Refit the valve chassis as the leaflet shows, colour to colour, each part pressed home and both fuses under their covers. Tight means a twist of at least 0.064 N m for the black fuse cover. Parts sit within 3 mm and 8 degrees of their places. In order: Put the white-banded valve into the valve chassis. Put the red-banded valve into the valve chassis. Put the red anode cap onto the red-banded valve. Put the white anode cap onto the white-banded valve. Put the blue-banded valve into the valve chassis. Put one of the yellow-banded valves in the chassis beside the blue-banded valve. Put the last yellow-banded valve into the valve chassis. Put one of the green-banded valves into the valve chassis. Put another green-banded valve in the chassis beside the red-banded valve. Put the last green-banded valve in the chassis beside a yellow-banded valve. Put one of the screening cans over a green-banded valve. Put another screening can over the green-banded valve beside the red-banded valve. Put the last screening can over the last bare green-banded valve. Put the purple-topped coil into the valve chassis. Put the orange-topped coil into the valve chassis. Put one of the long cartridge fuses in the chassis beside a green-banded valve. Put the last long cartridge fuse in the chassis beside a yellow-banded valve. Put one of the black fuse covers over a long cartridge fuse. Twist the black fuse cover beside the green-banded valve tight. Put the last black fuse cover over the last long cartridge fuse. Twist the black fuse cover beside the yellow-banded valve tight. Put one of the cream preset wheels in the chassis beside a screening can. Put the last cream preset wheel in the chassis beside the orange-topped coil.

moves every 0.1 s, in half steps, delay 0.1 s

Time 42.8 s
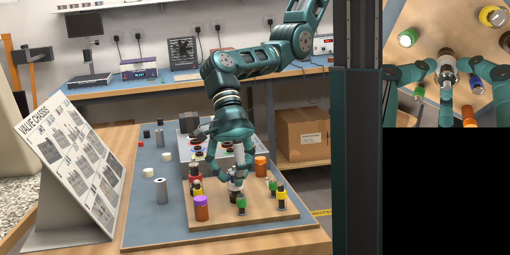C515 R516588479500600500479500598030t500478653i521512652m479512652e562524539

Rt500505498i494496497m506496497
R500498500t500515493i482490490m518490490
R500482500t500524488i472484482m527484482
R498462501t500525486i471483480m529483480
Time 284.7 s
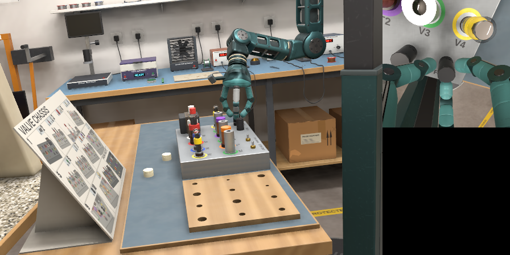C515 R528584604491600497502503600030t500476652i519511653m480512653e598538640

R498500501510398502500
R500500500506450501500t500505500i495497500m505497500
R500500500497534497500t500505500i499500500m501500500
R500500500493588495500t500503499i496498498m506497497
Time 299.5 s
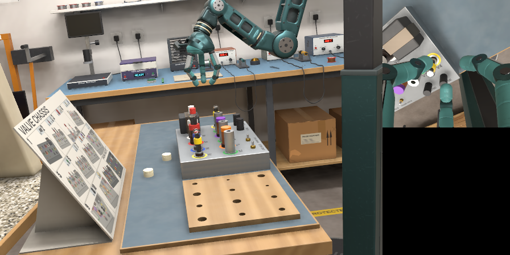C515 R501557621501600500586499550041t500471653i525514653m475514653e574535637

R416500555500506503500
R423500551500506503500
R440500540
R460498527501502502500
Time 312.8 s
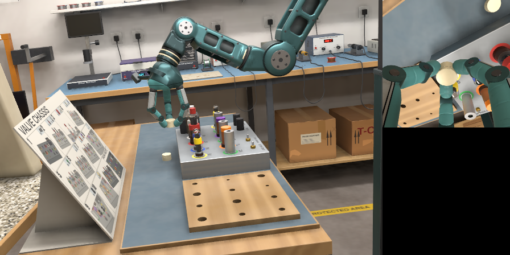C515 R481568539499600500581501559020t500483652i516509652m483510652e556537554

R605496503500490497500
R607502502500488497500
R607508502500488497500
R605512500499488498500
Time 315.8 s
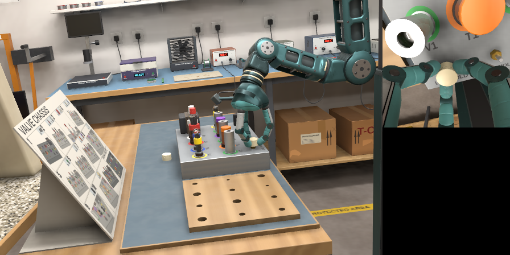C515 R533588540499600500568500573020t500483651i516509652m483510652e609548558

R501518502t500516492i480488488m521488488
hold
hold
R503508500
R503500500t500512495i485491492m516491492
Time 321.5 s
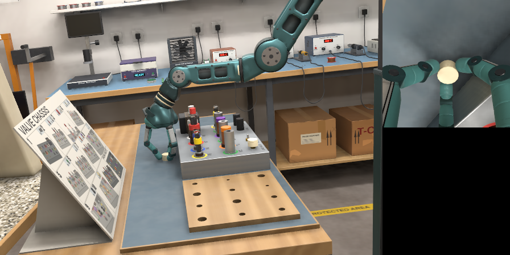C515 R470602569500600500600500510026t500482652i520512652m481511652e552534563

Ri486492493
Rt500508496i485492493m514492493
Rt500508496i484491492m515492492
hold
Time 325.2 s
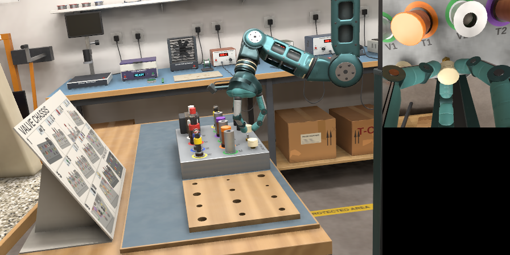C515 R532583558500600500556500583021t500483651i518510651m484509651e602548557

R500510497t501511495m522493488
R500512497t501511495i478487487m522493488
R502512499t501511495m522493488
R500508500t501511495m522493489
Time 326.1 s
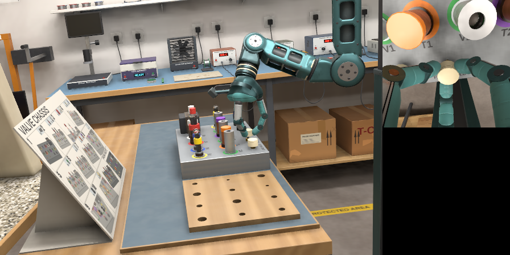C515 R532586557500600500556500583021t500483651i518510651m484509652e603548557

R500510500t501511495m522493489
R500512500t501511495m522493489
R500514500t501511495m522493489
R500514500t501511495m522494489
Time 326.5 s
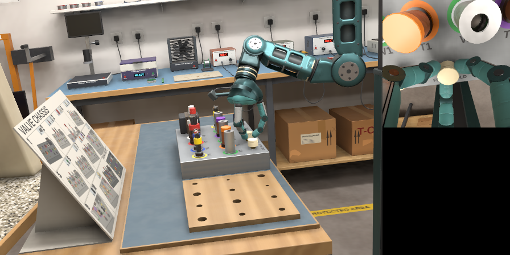C515 R532588557500600500556500583021t500483651i518510651m484509651e604548557

R500516500t501511495i479488488m522494489
R500518500t501511495m522494489
R500518500t501511495m521494489
Rt500513493i480489489m520489489
hold
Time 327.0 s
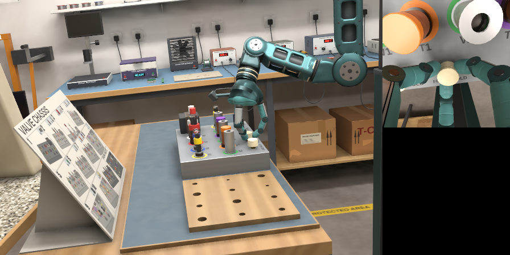C515 R532589557499600500556500583020t500484650i518510651m484509650e604548557

hold
R500506500
R500500500t500509496i485491493m515491493
R500500500t500503499i494497498m505497498
Rt500500499i500500499m500500499
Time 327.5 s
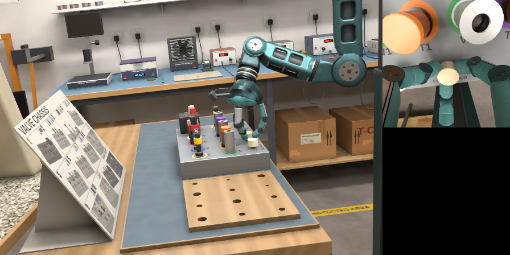C515 R532588557500600500556500583021t500483650i518510651m484509651e604548557

Rt500499500i501500500m499500500
Rt500499500i501501500m499501500
Rt500498500i501501500m499501500
Rt500497500i502501500m497502500
hold
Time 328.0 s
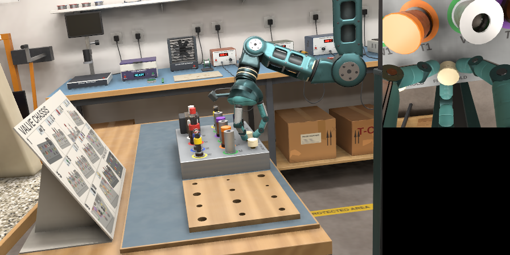C515 R532589557500600500556500583026t500481651i520512651m482511651e604548557

Rt500497500
Rt500496501m498501501
R500496500t500496501i501501501m498501501
R500484500t500496501i502501501m498501501
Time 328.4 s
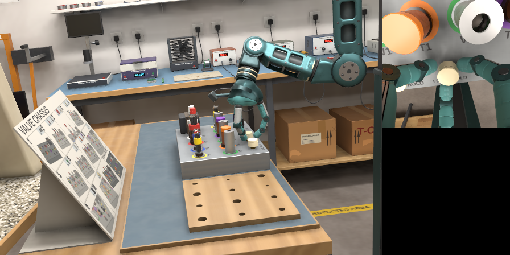C515 R532589557500600500556500583031t500477651i522512651m479512651e604548557

R500468500t500495501i503502501m496502501
R500448500500504500500t500491500i508504500m492505500
R503430500500510500500t500489500i510506500m490506500
R508426501500514500500t500491500
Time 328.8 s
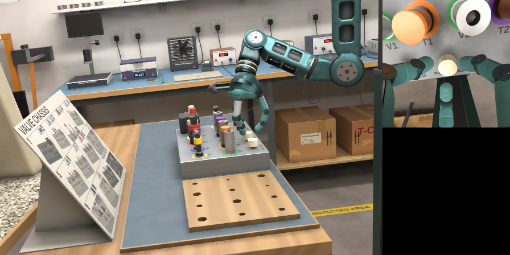C515 R532584557500600500556500583038t500472652i524514652m476514652e602548557

R517432502500514500500m495503500
R525454503500512500500
R534476504499508498500
R535490502499506498500
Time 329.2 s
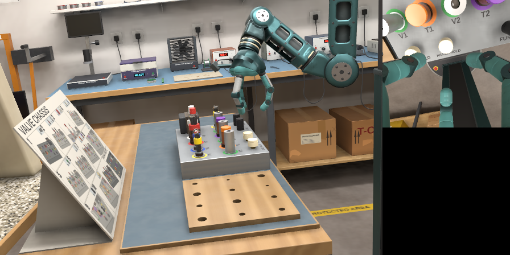C515 R535568557499600500564501577059t500462652i533519652m467519652e600548558

R530498502500506500500
R518502501
hold
R500500500
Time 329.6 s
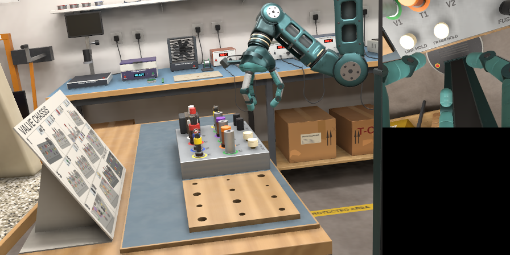C515 R542567558499600500568501574060t500462652i533519652m467519652e605548556

hold
hold
hold
hold
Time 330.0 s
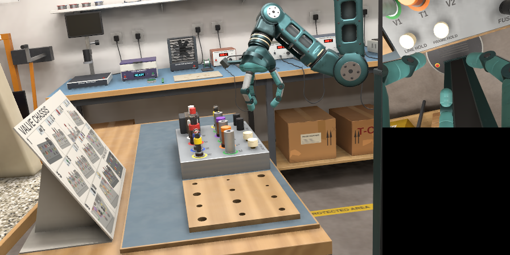C515 R542567558499600500568500574060t500462652i533519652m467519652e605548556

hold
hold
hold
hold
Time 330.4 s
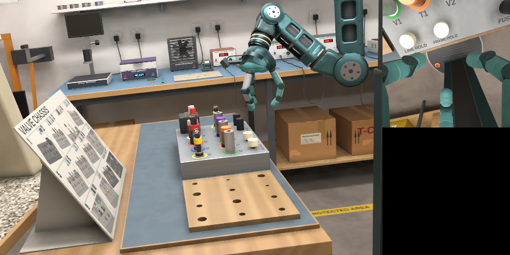C515 R542567558499600500568500574060t500462652i533519652m467519652e605548556

hold
hold
hold
hold
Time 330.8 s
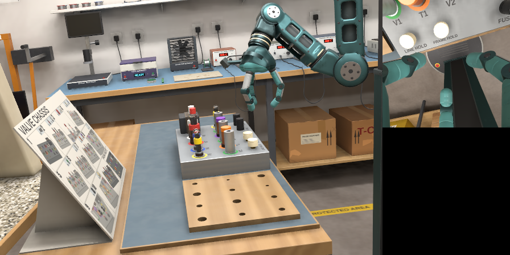C515 R542567558499600500568500574060t500462652i533519652m467519652e605548556

done
